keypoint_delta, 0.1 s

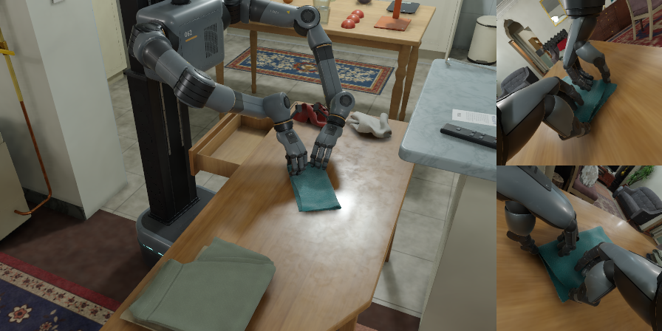R 145 911 1317, -5 99 13, 52 14 -84, 36, tips 17 20 123, 26 73 125, 6 73 125, -15 73 121. L 229 915 1345, -18 97 -14, 38 20 90, 36, tips 17 -21 124, 26 -73 124, 6 -73 124, -15 -73 121. Base. Camera 1657, -1 57 82, 100 1 0

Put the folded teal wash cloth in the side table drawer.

R500501506502500498497499506t500500500i500500499m500499500r500500500 L500502500502500504499498496t500502500i500500500m500500500r500500500 B500500500
